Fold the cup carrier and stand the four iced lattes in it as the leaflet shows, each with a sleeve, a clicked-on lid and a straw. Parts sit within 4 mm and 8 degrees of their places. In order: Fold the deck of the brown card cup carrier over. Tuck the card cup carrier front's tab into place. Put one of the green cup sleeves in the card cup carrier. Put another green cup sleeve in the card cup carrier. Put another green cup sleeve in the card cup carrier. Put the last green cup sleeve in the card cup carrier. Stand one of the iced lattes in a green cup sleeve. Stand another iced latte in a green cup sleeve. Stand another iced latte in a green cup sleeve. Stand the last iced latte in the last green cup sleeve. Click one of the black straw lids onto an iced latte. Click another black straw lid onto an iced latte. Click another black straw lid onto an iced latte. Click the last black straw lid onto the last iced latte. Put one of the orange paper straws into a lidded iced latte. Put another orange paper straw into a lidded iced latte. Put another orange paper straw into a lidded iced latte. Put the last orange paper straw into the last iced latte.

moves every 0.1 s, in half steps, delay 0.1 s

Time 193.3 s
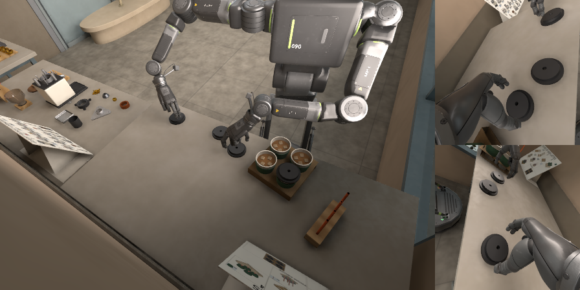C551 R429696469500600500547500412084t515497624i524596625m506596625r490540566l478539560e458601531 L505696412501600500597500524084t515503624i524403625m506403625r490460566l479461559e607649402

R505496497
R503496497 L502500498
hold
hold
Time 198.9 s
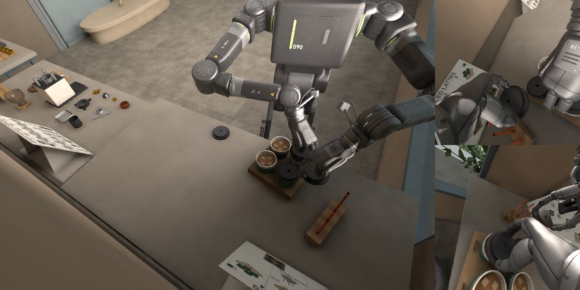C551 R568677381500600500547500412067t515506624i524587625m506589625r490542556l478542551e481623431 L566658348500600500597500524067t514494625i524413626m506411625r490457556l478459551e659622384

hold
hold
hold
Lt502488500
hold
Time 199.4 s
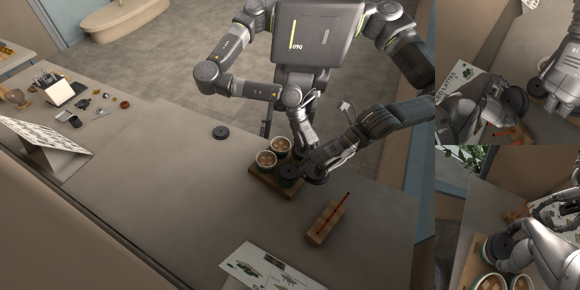C551 R568676381500600500547500412067t515506624i524587625m507589625r490543556l478542551e482623430 L566658348500600500597500524067t514494625i524413626m506411625r490457556l478459551e659622384

hold
hold
R497498505 L497498505
R495498505
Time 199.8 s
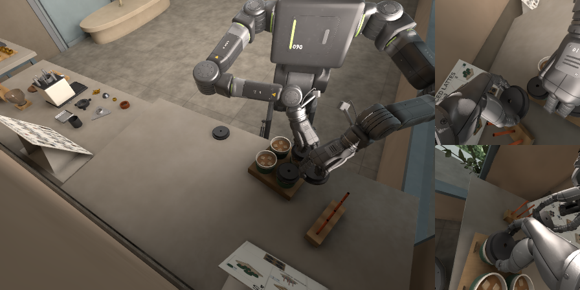C551 R568676381500600500547500412067t515506624i524587625m507589625r490543556l478542551e482623430 L566658348500600500597500524067t515494625i524413626m506411625r490457556l478459551e659622384

R497498505 L497498505
hold
hold
hold
R502518500 L501480504
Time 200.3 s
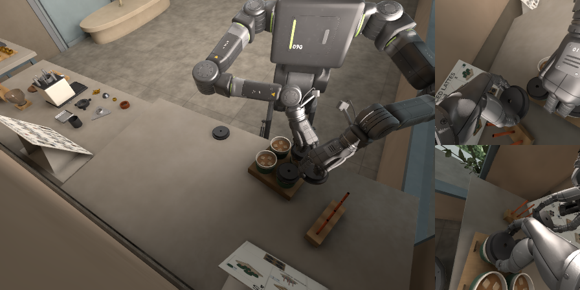C551 R568676382500600500547500412067t515506624i524587625m507589625r490543556l478542551e482623430 L565658348500600500597500524067t515494625i524413626m506411625r490457556l478459551e659622384

R503534497 L501464504500502502500
R502540500502498500500 L500456502
R500528502 L498464502
R500520502500500498500 L498476502
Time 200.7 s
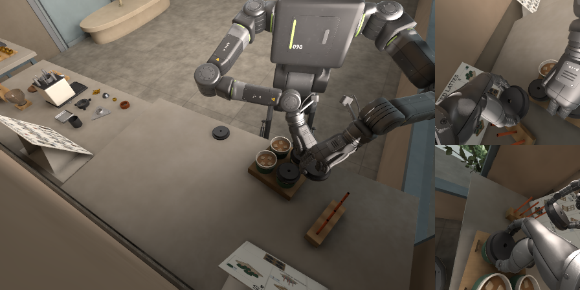C551 R568683381500600501548501412067t515506624i524587625m507589625r490543556l478542551e483626431 L566653348500600500597500523067t515494625i524413626m506411625r490457556l478459551e659621384

R500518502
R498520502
R498526502
R498526502
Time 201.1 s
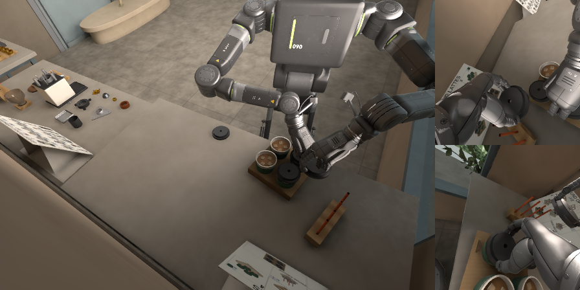C551 R569684381501600499548499412068t514504624i524586625m506588624r490543556l478542551e483628432 L565650349500600500597500523067t515494625i524413626m506411625r490457556l478459551e658619383

hold
R497526505
hold
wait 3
L501500496
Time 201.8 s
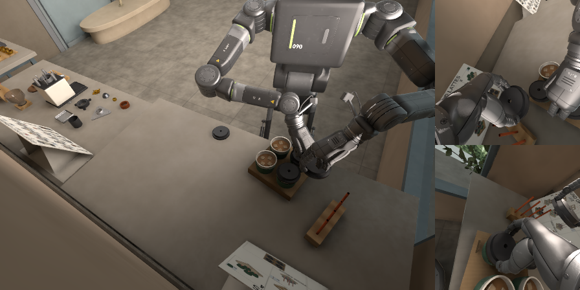C551 R569684381501600499548498412068t514504624i524586625m506588624r490543556l478542551e483629432 L565651349500600500597500523067t515494625i524413626m506411625r490457556l478459551e658619383

hold
hold
hold
R497516505e502498498
R497510505
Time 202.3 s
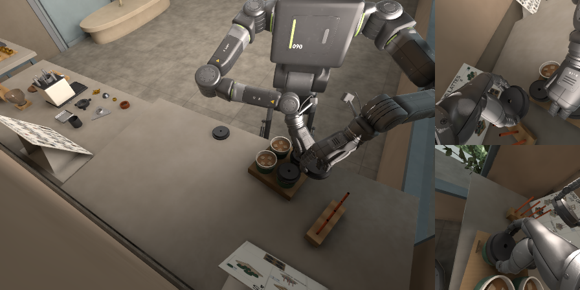C551 R569684381501600499548498412068t514504624i524586625m506588624r490543556l478542551e483629432 L565651348500600500597500523067t515494625i524413626m506411625r490457556l478459551e658619383

R497504503
R497498505502500502500t501510500i499496500m500495500
R499496504t500503500i500499500m500498500
Rt500499500i500501500m500501500 L501496504t500488500m500508500
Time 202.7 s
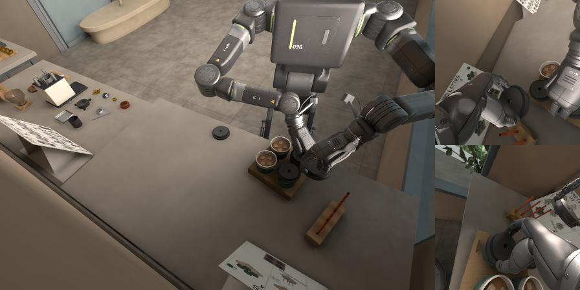C551 R569684381501600500548499412068t514505624i524586625m507589625r490543556l478542551e483627431 L566651348500600500597500523067t515494625i524413626m506411625r490457556l478459551e658620383

Rt500498500i500501500
R498498502t500497500i500502500m500502500
Rt500497500i500503500m500503500
Rt500495500i500508500m500506500r500499501l500499501
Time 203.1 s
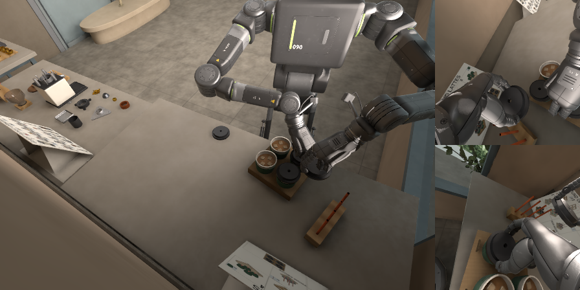C551 R568684381500600500548500412072t514502624i524588625m507590625r490543556l478542551e483627431 L566651348500600500597500523066t515494625i524414626m506410626r490457556l478459551e658619383

Rt501496500i500509500m500504500r500500503
Rt501498501i499508500r500499504l501498505
Ri500501500m500500501r500497505l501499503
R501494504i500498500r500498506l501499506
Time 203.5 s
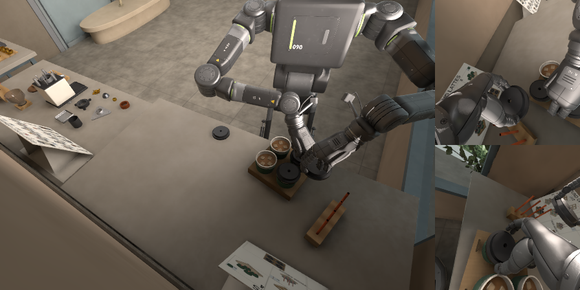C551 R568684381500600500548500412083t514498624i524597625m507595625r490542559l478540554e483627431 L566651348500600500597500523066t515494625i524414626m506410626r490457556l478459551e658619383

R501476504r500500504
R497458505t500499500i500501500m500501500r500501503l500499504
R484458512500496500500r500500502l500500502
R466468524500492500500 L497498507
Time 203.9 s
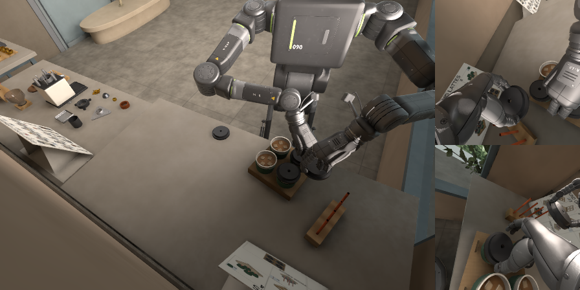C551 R568679381500600500548500412082t515498625i524596625m507595625r490541565l478539559e482625431 L566651348500600500597500523066t515494625i524414626m506410626r490457556l478459551e658619383

R444480541500488500500 L491498526e506494501
R424486556500484500500 L484498551
R410490567500480500500 L476500579
R406492568500478500500e418462594 L470504599
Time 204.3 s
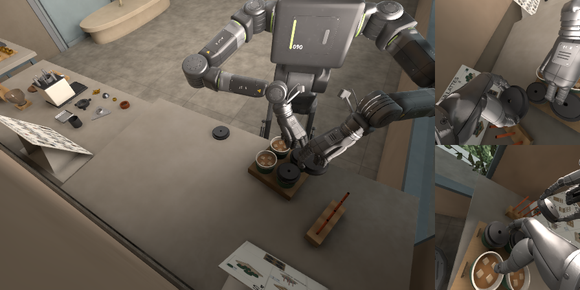C551 R557676389500600500556500417084t514498624i524597625m507596625r490540566l478539559e472621438 L564651354500600500597500523066t515494625i524414626m506410626r490457556l478459551e659619383

R406494568500476500500e424456601 L469510609
R408496567500474500500 L469514609
R406498568502474500500 L471524609
R406498568502474500500 L470532607500500498500
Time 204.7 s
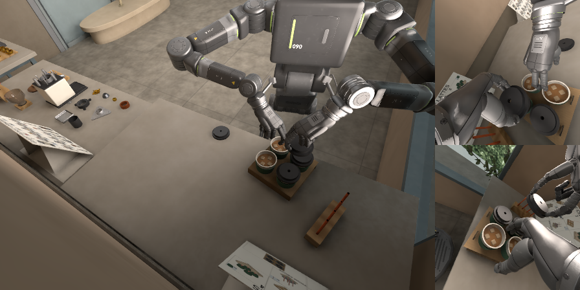C551 R538675403500600500569499427084t514498624i524597625m507596625r490540566l478539559e457614458 L558653375500600500597500523066t515494625i524414626m506410626r490457556l478459551e659621384

R408500567500474500500 L472544598
R408502567500472502500 L475558590
R408504567500472502500 L483572571
R408508567500472502500 L489580552
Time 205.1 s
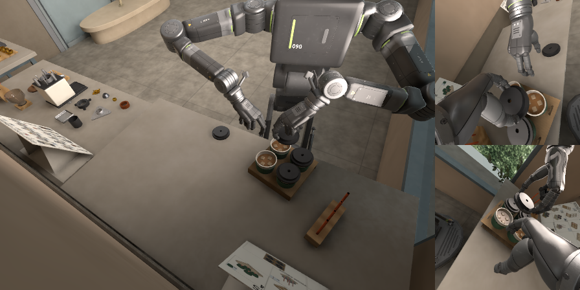C551 R520675416501600500580500440084t514498624i524597625m507596625r490540566l478539559e449607481 L552663393501600500597499523066t515494625i524414626m506410626r490457556l478459551e653628385

R410514567500474500500 L495572532
R412520566502474500500 L499554515
R414532564502474500500 L503530503
R417544559500474502500 L502510500
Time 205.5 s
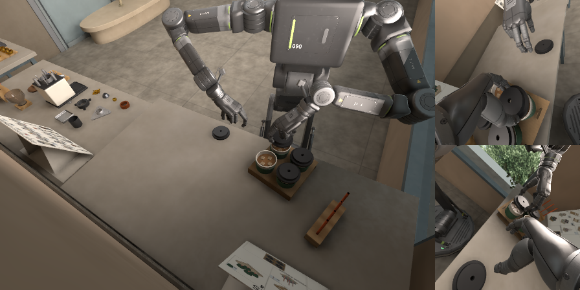C551 R502678429501600500589499455084t514498624i524597625m507596625r490540566l478539559e449604501 L551676399501600500597499523066t515494625i524414626m506410626r490457556l478459551e651637388

R429560550500476502500
R445568539500480502500
R469566525500484500500
R486552511500490500500
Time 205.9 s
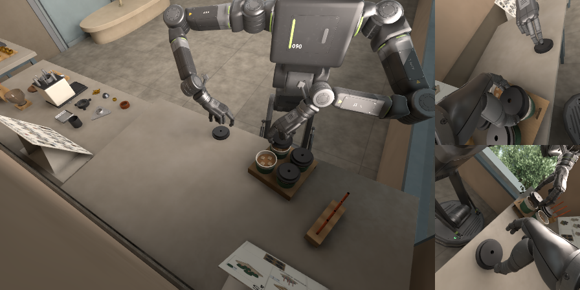C551 R489690438501600500595500468084t514498624i524597625m507596625r490540566l478539559e450603507 L551677399501600500597500523066t515494625i524414626m506410626r490457556l478459551e651637389

R498530502500494502500
hold
hold
hold
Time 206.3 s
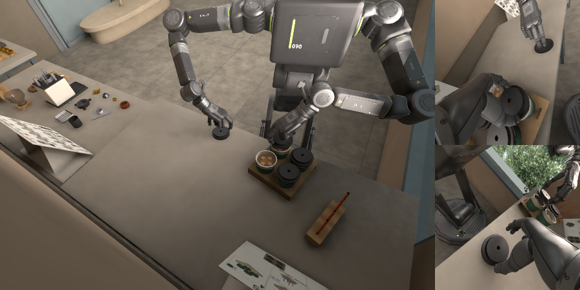C551 R488696439500600500596500472084t514498624i524597625m507596625r490540566l478539559e449605504 L551677399501600500597500523066t515494625i524414626m506410626r490457556l478459551e652637389

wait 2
R504496499
hold
R504498499
hold
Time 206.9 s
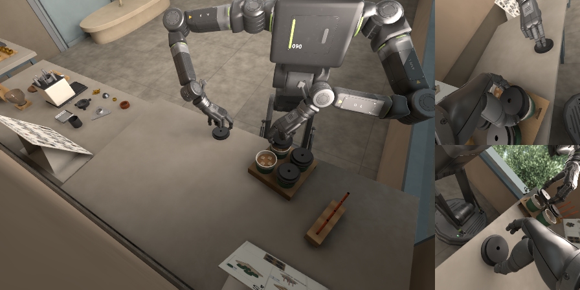C551 R488696439500600500596500472084t514498624i524597625m507596625r490540566l478539559e449605504 L551677399501600500597500523066t515494625i524414626m506410626r490457556l478459551e651637389

hold
R502498500
R502510500
R502534500
R502550502
R500548500
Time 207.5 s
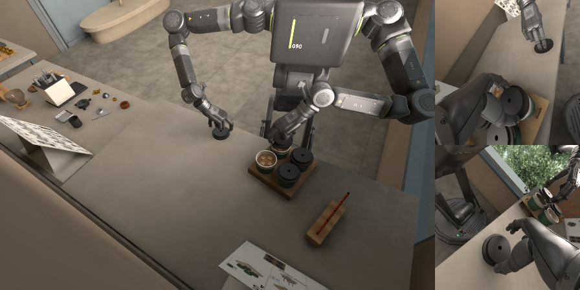C551 R488700439500600501596500472084t514498624i524597625m507596625r490540566l478539559e449606503 L551677399501600500597500523066t515494625i524414626m506410626r490457556l478459551e651637389

R502532500e498506480
R502514500
R502502500498500500500
hold
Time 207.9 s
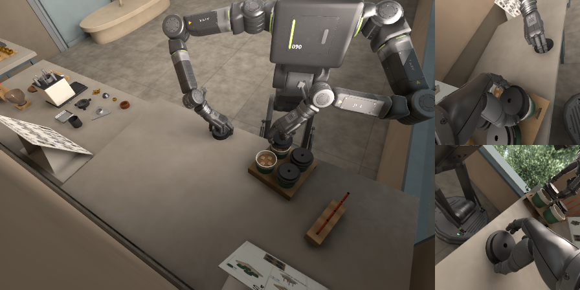C551 R488706438500600500596500472084t514498624i524597625m507596625r490540566l478539559e449608499 L551677399501600500597499523066t515494625i524414626m506410626r490457556l478459551e651638389

Rt501505500i500494500m499494500
Rt501511500i500488500m499489500
Rt500503500i500499500m500499500
Rt500505500i500498500m500497500r500500499l501500499
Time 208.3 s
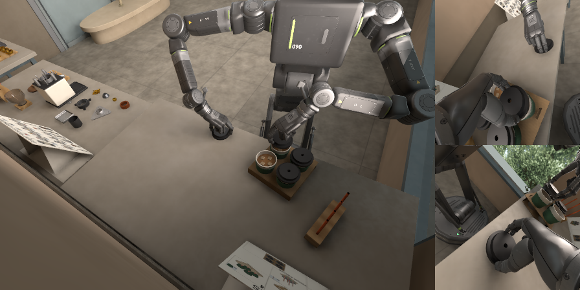C551 R488706439500600500596500472070t515504625i524589625m506589625r490540566l478539559e449608499 L551677399501600500597500523066t515494625i524414626m506410626r490457556l478459551e651637389

Rt500509500i499497500m500496499r500500497l501500497
Rt500512500i499492500m500493499
R502486500r500500497 L502508500
R502466500t500511499i500495500m500491499r500500497l501500498 L502526500500498502500
R502442500t501511500l501500498 L504538499
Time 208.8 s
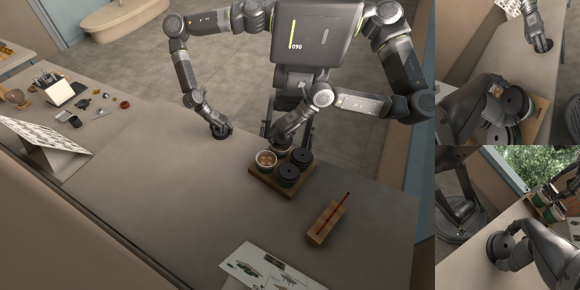C551 R488705439500600500596500472067t515506625i523587625m506590625r490540563l479539557e449608499 L551677399501600500597500523066t515494625i524414626m506410626r490457556l478459551e651638389

R502424502i500495500r500500497l500500498 L504534499
R502424502l500500498 L504524499e501504504
R502438502r500501497l500500498 L502520502
R502460500 L502520500
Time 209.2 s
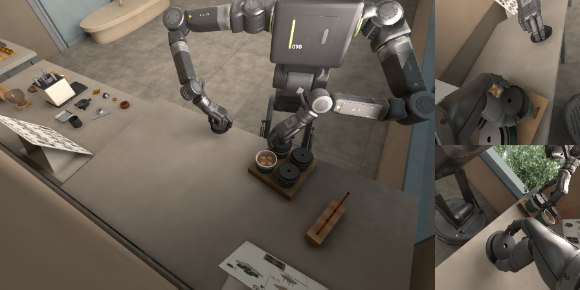C551 R488693439500600500596500472067t515506624i524587625m506589625r490540560l479540554e450604506 L551683398500600500597500524066t515494625i524414626m506410626r490457556l478459551e652641391

Rr500501498l500501498 L504528501
R500494498 L504530499
Lt501487500m500506499
Rr500501499l500501499
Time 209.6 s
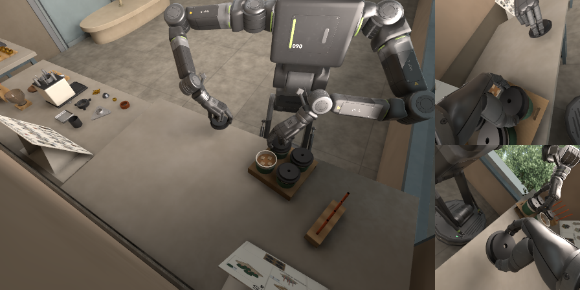C551 R488688439500600500596500472067t515506625i524587625m506589625r490541557l478540552e450603508 L550684398498600499597502524067t514495624i524415625m506411626r490457556l478459551e653641391

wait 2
Rr499501499
R501500496
R499502494
hold
R499500494
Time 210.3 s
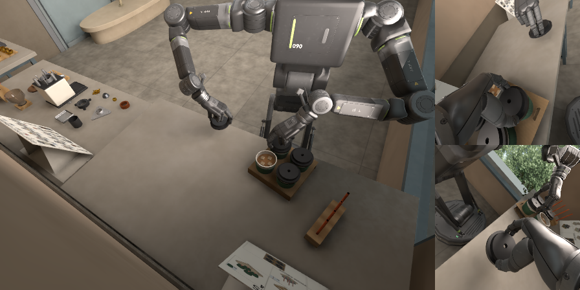C551 R488688439500600500596500472067t515506625i524587625m506589625r490543556l478541551e450603508 L550684398497600499597503524067t514495624i524415625m506411626r490457556l478459551e653641391

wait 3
L506520499
L506512499
L504504499
R503496495500502500500 L504498499t501491500i500503500m500505499
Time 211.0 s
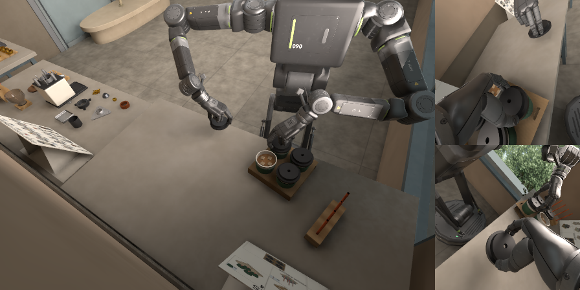C551 R488688438500600500596500472067t515506625i524587625m506589625r490543556l478541551e450603507 L551684398498600499597502524067t514494624i524414625m506411626r490457556l478459551e653641391

R510478490500508500500 Lt500497500i500501500m500502500
R522460477500516500500 L504498499t500501500i500499500m500499500
R539454455500526500500 Lt500502500
R555458435500534500500 Lt500503500i500498500m500498500
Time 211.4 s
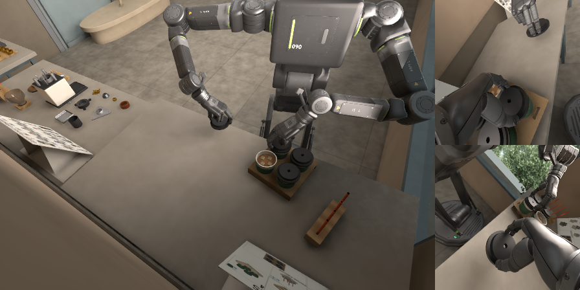C551 R489685436500600500594500467067t515506625i524587625m506589625r490543556l478541551e450602508 L551684398499600500597501524068t514495624i524413625m506410626r490457556l478459551e653640391

R563470425500538500500 L502498500t500503500i500498500m500497500
R563478423500540500500 Lt500505500i500493500m500495500r500501501l500501501
R562486427500542500500 Lm500497500r500500503
R560488429500542500500 L500494502t501503500i500496500r500501505l500501504
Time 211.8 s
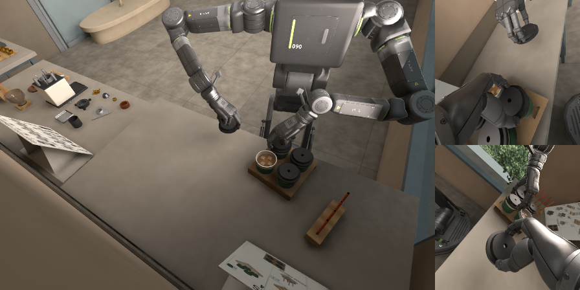C551 R500679423500600500584500445067t515506625i524587625m506589625r490543556l478541551e449604500 L551684398500600500597500524075t514498624i524410625m506407626r490457556l478459551e653640391

R561490431500540500500t500512499e501504420 L502476502t501501500r500503505l501501503
R560492429500540500500e504506415 L504458501t501498500i500503500m500502500r500502507l501501507
R560494429498540500500 L519454494500504500500t501492500i500508500m500508500
R562498427498542500500 L538462488500508500500t500488500i500512500m500512500r500500504
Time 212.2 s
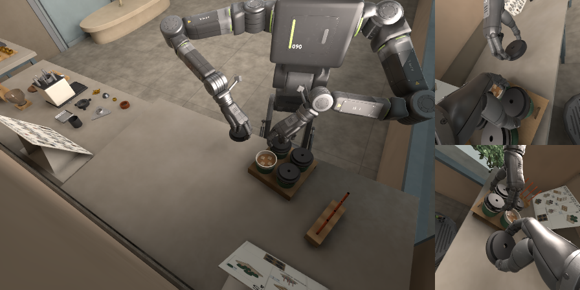C551 R511677409500600501566501425067t515506624i524587625m506589625r490543556l478541551e449605484 L551680399500600500597500524079t515501624i524406625m506406626r490460562l478460555e652639390

R564498427498542498500 L565474478500512500500t500489500i500512500m500512500
R563498425500542498500 L584480471500516500500t500489500i500512500m500512500
R565496424500540500500 L596486469500518500500t500490500i500512500m500512500
R561496425498536500500 L592492472500516500500t500490500i500512500m500513500
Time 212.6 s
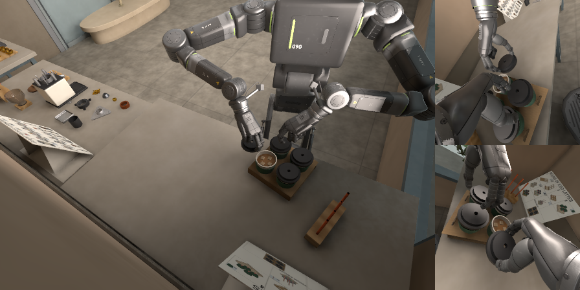C551 R523677394501600500544500410067t515506624i524587625m506589625r490543556l478541551e453611466 L562674394500600500599500516053t515488625i524421625m506419626r490460566l478461559e664632390

R552498439498528500500 L575496477500512500500t500491500i500506500m500506500
R538498457498520500500 L554498484500508500500t500495500
R520498479500512500500 L527498492t500497499i499503499m500503499r500500499
L508498498500502500500t500499500i500502500m500503500r501500500
